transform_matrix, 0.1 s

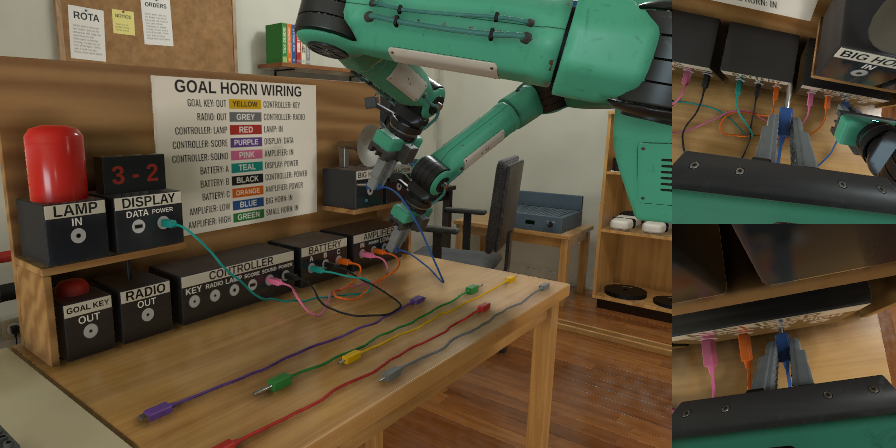R 700 -138 48, 48 -1 -87, -2 -100 0, 14. L 639 20 224, 51 0 -86, -2 -100 -1, 14. Base. Camera -57 955 359, 64 -74 -19, -76 -65 0
right matrix: 0.875 -0.020 0.484 0.700 -0.017 -1.000 -0.011 -0.138 0.485 0.001 -0.875 0.048; gripper: 0.014
left matrix: 0.861 -0.019 0.509 0.639 -0.020 -1.000 -0.003 0.020 0.509 -0.007 -0.861 0.224; gripper: 0.014
base: 0.000 0.000 0.000

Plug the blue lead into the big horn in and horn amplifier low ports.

right matrix: 0.870 -0.020 0.493 0.716 -0.018 -1.000 -0.010 -0.138 0.493 0.000 -0.870 0.047; gripper: 0.000
left matrix: 0.862 -0.019 0.507 0.640 -0.020 -1.000 -0.003 0.020 0.507 -0.008 -0.862 0.223; gripper: 0.000
